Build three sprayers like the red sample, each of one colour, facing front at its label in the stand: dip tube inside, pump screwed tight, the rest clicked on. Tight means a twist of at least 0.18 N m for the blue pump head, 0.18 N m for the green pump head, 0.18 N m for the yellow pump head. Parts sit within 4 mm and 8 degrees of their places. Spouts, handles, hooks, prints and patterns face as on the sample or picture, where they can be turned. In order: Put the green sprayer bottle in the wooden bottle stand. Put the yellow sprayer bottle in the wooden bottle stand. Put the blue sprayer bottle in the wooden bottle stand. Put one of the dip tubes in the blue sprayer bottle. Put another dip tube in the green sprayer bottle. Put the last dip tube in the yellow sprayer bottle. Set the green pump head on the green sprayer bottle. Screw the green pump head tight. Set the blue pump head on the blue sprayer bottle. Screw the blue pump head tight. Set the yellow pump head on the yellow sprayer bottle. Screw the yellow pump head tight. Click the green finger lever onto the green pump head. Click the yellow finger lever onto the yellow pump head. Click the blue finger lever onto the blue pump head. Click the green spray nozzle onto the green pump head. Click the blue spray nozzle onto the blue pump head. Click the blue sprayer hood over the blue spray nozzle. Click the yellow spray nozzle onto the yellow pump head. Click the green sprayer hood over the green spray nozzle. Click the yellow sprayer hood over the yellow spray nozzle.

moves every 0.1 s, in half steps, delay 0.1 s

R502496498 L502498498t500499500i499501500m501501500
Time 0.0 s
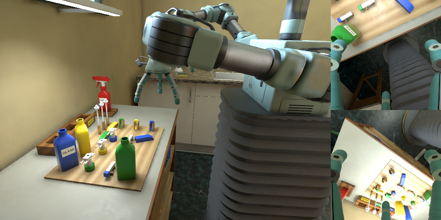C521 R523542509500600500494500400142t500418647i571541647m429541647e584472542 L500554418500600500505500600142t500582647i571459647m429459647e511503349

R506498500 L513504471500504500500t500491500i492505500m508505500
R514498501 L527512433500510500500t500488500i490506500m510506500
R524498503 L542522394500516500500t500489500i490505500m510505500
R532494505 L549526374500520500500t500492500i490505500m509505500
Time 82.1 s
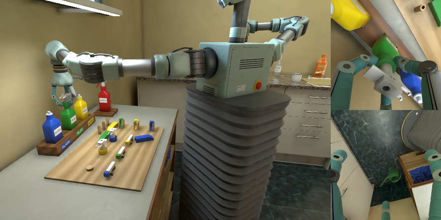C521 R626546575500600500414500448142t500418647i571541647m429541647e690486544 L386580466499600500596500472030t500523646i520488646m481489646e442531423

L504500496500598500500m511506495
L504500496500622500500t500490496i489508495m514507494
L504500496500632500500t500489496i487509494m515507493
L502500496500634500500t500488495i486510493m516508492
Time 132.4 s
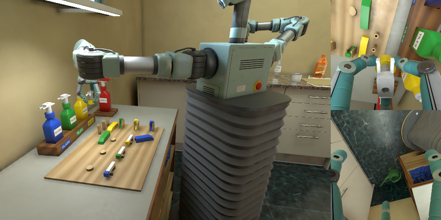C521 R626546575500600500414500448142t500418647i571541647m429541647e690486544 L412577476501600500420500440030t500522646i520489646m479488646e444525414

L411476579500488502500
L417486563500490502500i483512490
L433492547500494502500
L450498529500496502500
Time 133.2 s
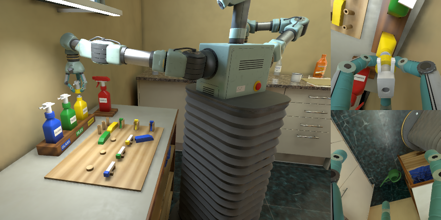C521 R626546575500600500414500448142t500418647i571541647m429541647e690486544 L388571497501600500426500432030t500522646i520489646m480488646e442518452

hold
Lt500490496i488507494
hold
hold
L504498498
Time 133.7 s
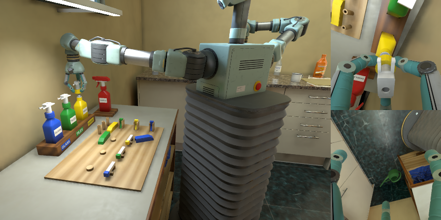C521 R626546575500600500414499448142t500418647i571541647m429541647e690486544 L388572497500600500426500432030t500522646i521489646m480488646e442519452

hold
hold
L504498498
L504506498500496502500
L504516498498494502500
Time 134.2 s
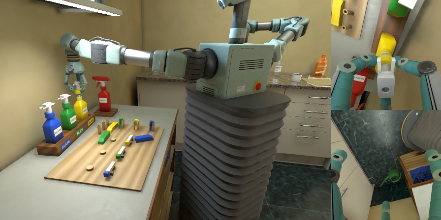C521 R626546575500600500414500448142t500418647i571541647m429541647e690486544 L388572497500600500426500432030t500522646i521489646m480488646e442519451

L504526498
L502530498
L502526500
L502520498
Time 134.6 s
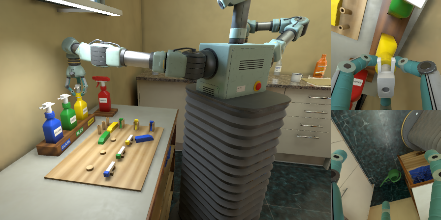C521 R626546575500600500414500448142t500418647i571541647m429541647e690486544 L388577497499600499428499431030t500522646i521489646m480488646e441521451

hold
L504502498i487507494m511507495
Lt500488495i485508493m513508494
Lt500487494i483509492m515509493
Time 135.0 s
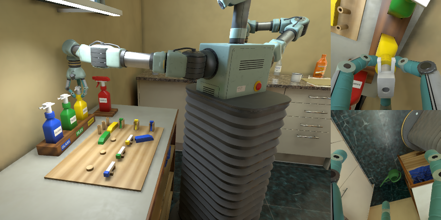C521 R626546575499600500414499448142t500418647i571541647m429541647e690486544 L388579497499600499428499430030t500522646i521489646m480488646e441522450

Lt500485494i482510491m516510492
L502500498500512500500t500486494
L504500498500530500500i483510492m515510493
L504502498500560500500t500487494i484510492m515509493
L504502498500592500500
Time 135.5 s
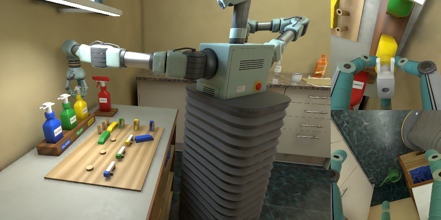C521 R626546575500600500414499448142t500418647i571541647m429541647e690486544 L388579497499600499420499439030t500522646i520489646m479489646e441522450

L504502498500614500500
L504502496500622500500
L502502496500614500500
L502502496500596500500
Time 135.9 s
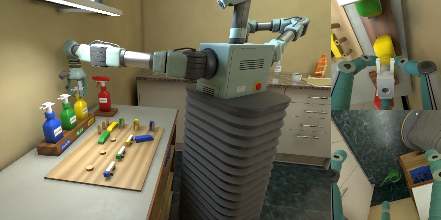C521 R626546575499600500414499448142t500418647i571541647m429541647e690486544 L389579497499600500400499506030t500522646i520489646m479488646e441521449

L502502496500568500500
L504500496500536500500t500488495i485510493m515508494
hold
hold
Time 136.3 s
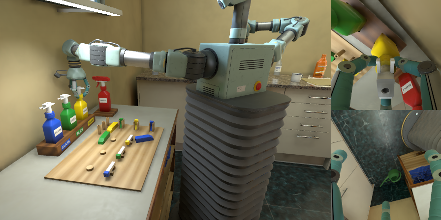C521 R626546575500600500414499448142t500418647i571541647m429541647e690486544 L389579497499600501409499542030t500522646i520489646m479488646e441521449

hold
L500498498500496500500t500494498i492505497m508504497
L500496500500488498500t500499500i499500500m501500500
L500496500500462498500t500501500i501499500m499499500
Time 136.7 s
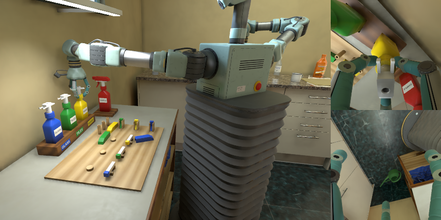C521 R626546575500600500414499448142t500418647i571541647m429541647e690486544 L388579497499600501409499541031t500523646i521489646m479488646e441521449

L502496498500434498500t500502500i502499500m497499500
L502496498500404500500t500504500i502498500m497499500
L502496498500384500500i502498500m497499500
L502498498500374500500
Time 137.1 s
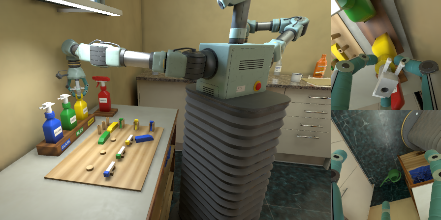C521 R626546575500600500414500448142t500418647i571541647m429541647e690486544 L388579497500600500401500487038t500527646i524487647m476486646e441521450

L502498498500370500500
L504496498500368500500t500501500i501499500
L504496498500368500500t500502500
L502496498500368500500i501499500
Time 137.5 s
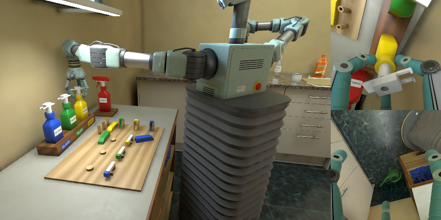C521 R626546575500600500414500448142t500418647i571541647m429541647e690486544 L388579497500600500436500423041t500528646i525486647m475486646e441522450

L502498498500370498500m499499500
L502496498502370500500
L504498500502368500500
L504498498500368500500t500501500
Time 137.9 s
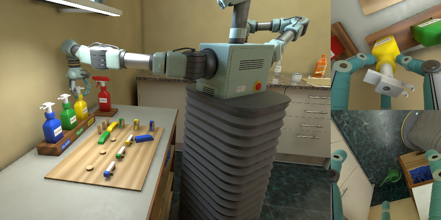C521 R626546575500600500414499448142t500418647i571541647m429541647e690486544 L388579497500600500516500401043t500529646i525485647m474485646e441524450

L504498498500372498500
L502496498500390500500
L502496498500412500500
L502496498500448500500
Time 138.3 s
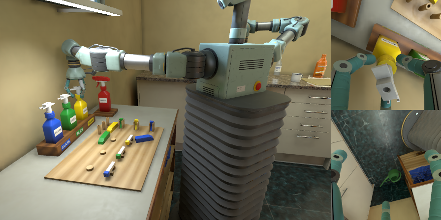C521 R626546575500600500414500448142t500418647i571541647m429541647e690486544 L388579497500600500581500441044t500530646i525485647m474485647e441525450

hold
hold
hold
Lt500496500i496502500m503502500
Lt500495500i496503500m504502500
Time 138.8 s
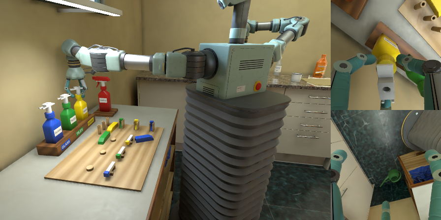C521 R626546575500600500414500448142t500418647i571541647m429541647e690486544 L388579497500600500589500455042t500529646i525485647m475485646e441526450

Lt500495500i496503500m504502500
Lt500495500i496503500m504503500
Lt500495500i495503500m504503500
Lt500499500i499500500m500501500
Lt500495498i493504497m507504497
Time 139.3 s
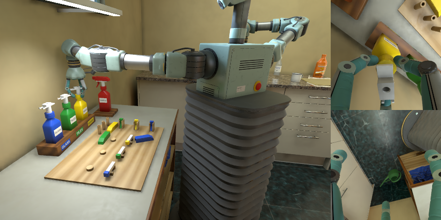C521 R626546575500600500414500448142t500418647i571541647m429541647e690486544 L388579497500600500589500454032t500524647i521488647m478487647e441526450

Lt500490495i487507493m513507493
L502498500500502500500t500487494i483510491m517510491
L504500500500520500500m516509492
L504500498500542500500i485510492m515509493
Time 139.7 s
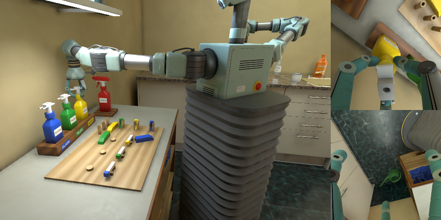C521 R626546575500600500414500448142t500418647i571541647m429541647e690486544 L388579497500600500588500453030t500523646i519489646m480488646e441526450

L504500498500574502500
L504500498500600502500
L504500498500616500500
L502500496500620500500
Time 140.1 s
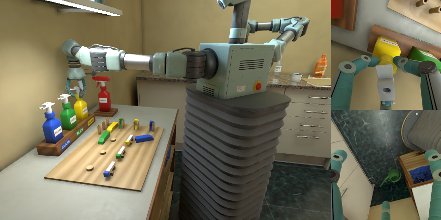C521 R626546575500600500414499448142t500418647i571541647m429541647e690486544 L389579497499600500562500422030t500523646i519488646m480488646e441525450

L502500496500620500500
L502500496500620500500
L502500496500620500500
L502500494500622500500
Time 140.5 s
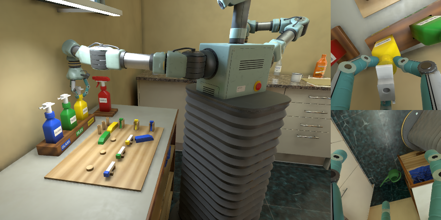C521 R626546575500600500414499448142t500418647i571541647m429541647e690486544 L389579497500600500479500402030t500523646i519488646m480488646e441523449

L502500494500622500500
L502500494500620500500
L500502494500620500500
L500502496500620500500
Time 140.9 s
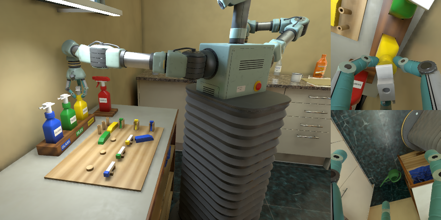C521 R626546575500600500414499448142t500418647i571541647m429541647e690486544 L389579496500600500422500438030t500523646i519488646m480488646e441522449

L500500496500622502500i486511493
L500500496500618502500
L498502496500602500500
L500502496500580500500
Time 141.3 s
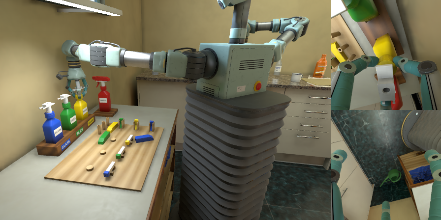C521 R626546575499600500414499448142t500418647i571541647m429541647e690486544 L388579496500600500401500511030t500523646i519489646m480488646e441521449

L500500496500548500500
hold
hold
hold
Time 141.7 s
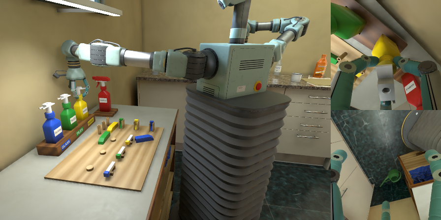C521 R626546575499600500414499448142t500418647i571541647m429541647e690486544 L388579496500600500412500547030t500523646i519489646m480488646e441521449

L502500502500494500500t500491496i490509494m512506495
L504498506500486500500t500497499i496503499m504502499
L504498506500462500500t500501500i500499500m499500500
L504498502500432500500t500502500i501498500m498499500
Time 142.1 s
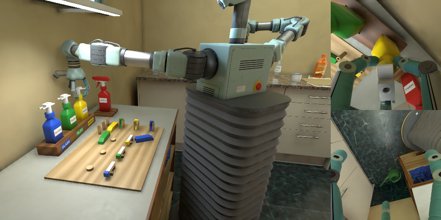C521 R626546575499600500414499448142t500418647i571541647m429541647e690486544 L388579497500600500410500544030t500524646i519489646m480488646e441521450

L502498500500400500500t500503500i502498500m497499500
L502498498500380500500t500504500i503498500m496499500
L502496498500370500500t500502500m497499500
L504496498500366500500t500501500m499499500
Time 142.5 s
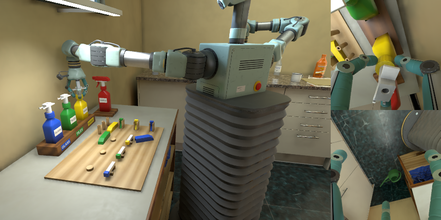C521 R626546575500600500414500448142t500418647i571541647m429541647e690486544 L388580497500600500402500478039t500528646i523486647m476486646e441522450

L504496500500366500500i501499500
L504498498500366500500t500501500i502499500
L502498498500366500500m499500500
L502498498500366500500t500501500
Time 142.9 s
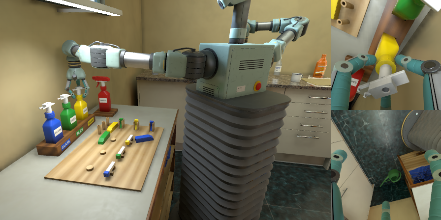C521 R626546575500600500414500448142t500418647i571541647m429541647e690486544 L388580497500600500445500417041t500528646i524485647m475486646e441523450

L502496498502364500500t500501500i501500500
L504496498500364500500
L502496498500366500500
L504496500500370500500
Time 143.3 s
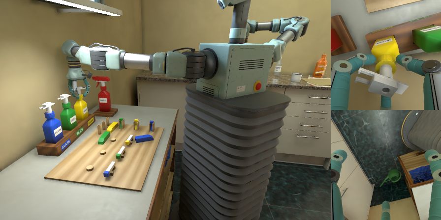C521 R626546575500600500414500448142t500418647i571541647m429541647e690486544 L388580497500600500529500404043t500530646i525485647m475486646e441525450

L504498498500386500500
L504498498500410500500
L502498498502448500500
L502496498502478500500
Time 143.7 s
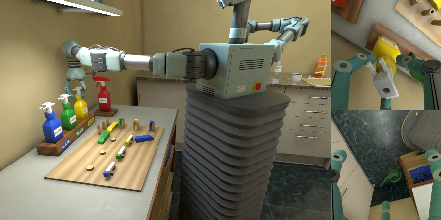C521 R626546575500600500414499448142t500418647i571541647m429541647e690486544 L388580497500600500586500449043t500530646i526485647m474486646e441526450

hold
hold
hold
Lt500496500i496503500m504502500
hold
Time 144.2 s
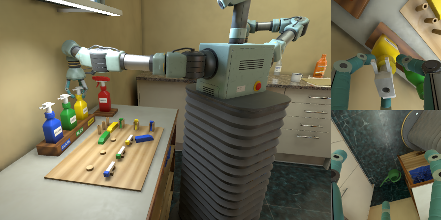C521 R626546575500600500414499448142t500418647i571541647m429541647e690486544 L388579497500600500591500458041t500529646i525486647m475486646e441526450

Lt500496500i495503500
Lt500496500i495502500m504502500
Lt500496500i495502500m504502500
Lt500501500i499501499m501500500
Lt500496498i493504496m506503497
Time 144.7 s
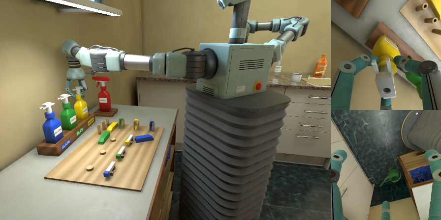C521 R626546575500600500414500448142t500418647i571541647m429541647e690486544 L388579497500600500591500458033t500524647i521488647m479488647e441526450

Lt500490496i487508493m512507494
Lt500486495i483510492m516509492
Lt500487495m515509493
L502498498500510502500
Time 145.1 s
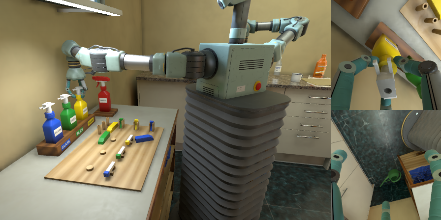C521 R626546575500600500414500448142t500418647i571541647m429541647e690486544 L388580497500600500591500458030t500523646i519489646m480488646e441526450

L502500498500530502500
L504502498500558500500i485509492
L504500498498588500500
L502500496500610500500
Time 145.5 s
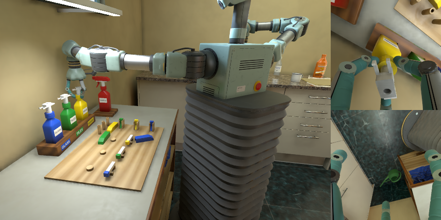C521 R626546575499600500414499448142t500418647i571541647m429541647e690486544 L389580497500600500572500431029t500523646i518489646m480489646e441526450

L502500496500620500500
L502500496500620500500
L502500496500620502500
L502500496500620502500i486510493
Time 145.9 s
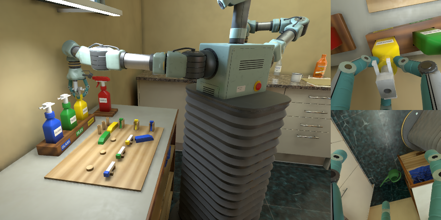C521 R626546575499600500414499448142t500418647i571541647m429541647e690486544 L389580497500600500503500400029t500523646i518489646m480489646e441524449

L500500496500622500500
L500500496500622500500
L500500496500622500500
L500500496500620502500
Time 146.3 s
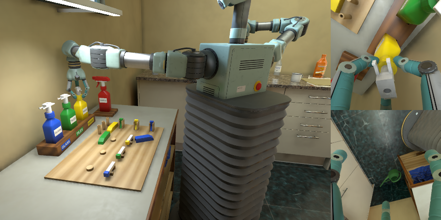C521 R626546575499600500414499448142t500418647i571541647m429541647e690486544 L389580497500600500438500421029t500523646i518489646m480489646e441523449

L500500496500620500500
L500500496500620500500
L500500496500620500500i487511493
L500500496500610502500
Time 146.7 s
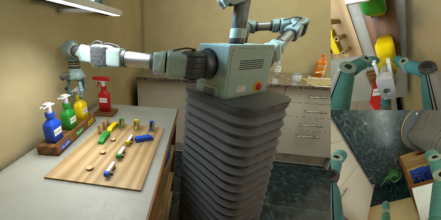C521 R626546575500600500414499448142t500418647i571541647m429541647e690486544 L388580496500600500401500487029t500523646i518489646m480489646e441522449

L500500498500594502500
L500500498500564500500
L500500498500534500500
hold
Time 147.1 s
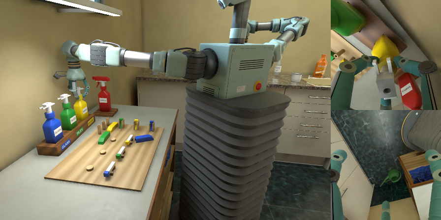C521 R626546575500600500414499448142t500418647i571541647m429541647e690486544 L388580496500600500409500541029t500523646i519489646m480489646e441521449

L502500498
hold
L502500498500498500500t500491496i490508495m511507495
L502496500500494500500t500497499i496503499m504502499
L502494502498486500500t500501500i501500500m499500500
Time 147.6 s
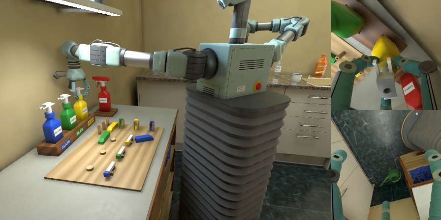C521 R626546575500600500414499448142t500418647i571541647m429541647e690486544 L388580496500600500410500543030t500524646i519489646m480489646e441521449

L502494504498460500500t500502500i502499500m498499500
L504496502500432500500t500503500i502498500m497498500
L504496500500400502500t500503500i503498500m497498500
L504496496500380502500
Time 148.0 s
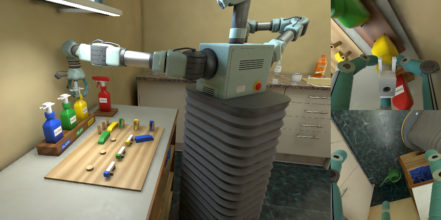C521 R626546575500600500414500448142t500418647i571541647m429541647e690486544 L388580497500600499401500514036t500527646i521488647m477487646e441521451

L504496498502370500500
L502498498502366500500t500501500i503499500m499499500
L502498500500364500500i502499500
L502498500500364500500i502499500m499499500
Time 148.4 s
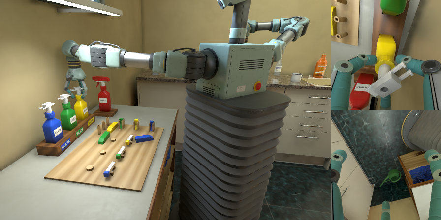C521 R626546575500600500414500448142t500418647i571541647m429541647e690486544 L388580497500600500424500435041t500529646i524486647m475486646e441522450

L504498500500366500500
L504496498500366502500
L504496498500364502500
L502496496500364500500
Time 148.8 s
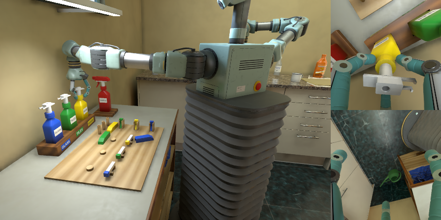C521 R626546575500600500414499448142t500418647i571541647m429541647e690486544 L388580497500600499501499400043t500529646i526485647m475485646e441524450

L502498498502364500500t500501500
L502496500502368500500
L504498498500386502500
L502498498500412500500
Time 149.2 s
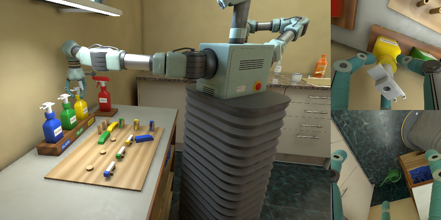C521 R626546575500600500414500448142t500418647i571541647m429541647e690486544 L388580497500600500577500436044t500530647i526485647m475485646e441525450

L504496498500448500500
hold
hold
L502498498
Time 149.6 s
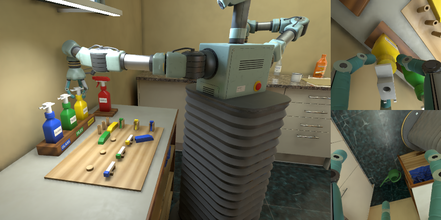C521 R626546575500600500414500448142t500418647i571541647m429541647e690486544 L388580497500600499593500463044t500530647i526485647m475485646e441526451

L502498498500500500500
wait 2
Lt500495500i495502500m503502500
hold
Lt500495500i495503500m503502500
Lt500495500i496503500m503502500
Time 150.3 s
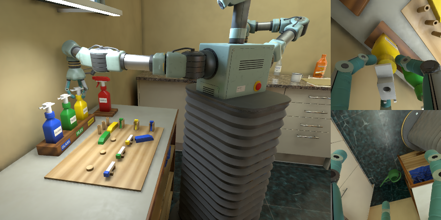C521 R626546575500600500414500448142t500418647i571541647m429541647e690486544 L388580497500600499593500463036t500526647i522487647m477486646e441526451

Lt500495500i495503500m503502500
Lt500501500i500500499m503502501
Lt500497499i496503498m502501499
Lt500491496i490507495m508505496
Lt500488495i486508494m511506494
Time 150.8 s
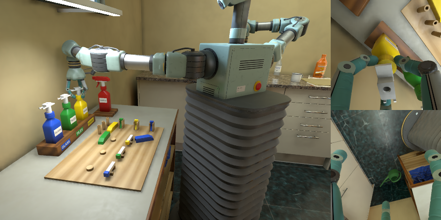C521 R626546575500600500414499448142t500418647i571541647m429541647e690486544 L388580497500600499593500463032t500524647i521488647m479488647e441526451

Lt500489496i487508494m510506495
L504498498500510502500
L504500498500530502500m509506496
L502500498500560500500
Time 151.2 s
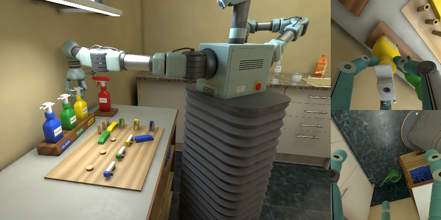C521 R626546575500600500414500448142t500418647i571541647m429541647e690486544 L388580497499600499591500460030t500523646i519488646m480488646e441526451

L502500498500590500500
L502500498500612500500t500489496i487510494m512507495
L502500498500620500500t500490496i488510494m511506495
L502500498500622500500t500488495i487511493m512507494
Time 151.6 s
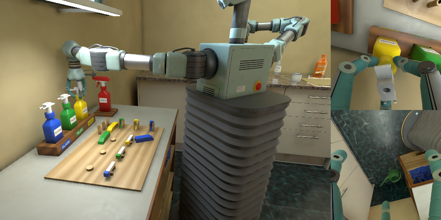C521 R626546575499600500414499448142t500418647i571541647m429541647e690486544 L388580497499600500553500415030t500523646i519488646m480488646e441525450

L502500498500624500500t500487494i485511492m514508493
L504500498500624500500t500486494i485512492
L504500498500624502500
L504500496500622502500
